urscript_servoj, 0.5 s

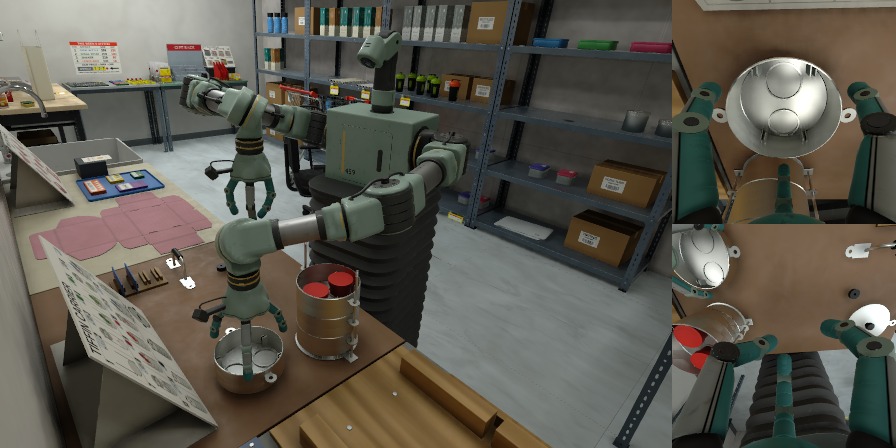R joints 110 26 -95 105 -106 109 2, 452 -84 1109, 0 0 -100, -76 -65 0, 42, tips 0 -17 146, 46 27 147, -15 9 147. L joints 89 9 -102 56 -112 95 -56, 620 63 920, -1 0 -100, 27 -96 0, 142, tips 0 82 146, 71 -41 147, -71 -41 146. Torso joints 399. Base. Camera 1037 555 1499, -74 -51 -43, -58 81 4
servoj([1.9282, 0.4536, -1.6521, 1.8339, -1.8540, 1.8978, 0.0425]) # right
rq_move(179) # right
set_thumb([0.000, -0.017, 0.146]) # right
set_index([0.046, 0.027, 0.147]) # right
set_middle([-0.015, 0.009, 0.147]) # right
servoj([1.5501, 0.1517, -1.7845, 0.9737, -1.9588, 1.6494, -0.9782]) # left
rq_move(0) # left
set_thumb([0.000, 0.082, 0.146]) # left
set_index([0.071, -0.041, 0.147]) # left
set_middle([-0.071, -0.041, 0.146]) # left
set_torso([0.399])
set_base([0.000, 0.000, 0.0000])

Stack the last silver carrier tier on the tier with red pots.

rq_move(205) # right
set_index([0.027, 0.016, 0.147]) # right
set_middle([-0.014, 0.009, 0.147]) # right
servoj([1.5222, 0.1463, -1.7865, 0.9580, -1.9660, 1.6212, -0.9680]) # left
set_index([0.070, -0.040, 0.146]) # left
set_middle([-0.070, -0.041, 0.147]) # left
set_base([0.000, 0.000, -0.0002])
